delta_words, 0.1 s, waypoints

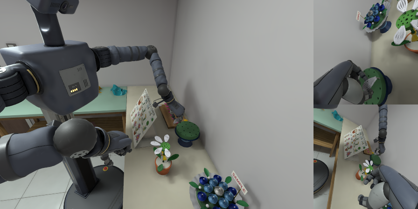R -119 398 297, 0 100 0, 38 0 92, 17, tips 15 24 124, 16 69 125, 6 43 74, -10 40 66, -21 39 60. L 158 565 719, 17 95 27, -74 -6 67, 12, tips 15 -28 124, 15 -67 126, 6 -43 70, -10 -41 62, -21 -39 56. Base. Camera 802, 2 53 85, 100 -5 0

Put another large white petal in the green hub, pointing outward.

R down 1 near 1 tipaway 0 close 1t500501500i500500500m500501499r500500500l501500499 L left 8 up 16 near 63 tipnear 2 cw 20 tipleft 3 close 3t500498500i500502500m500500501r500500500l500500501 B500500501
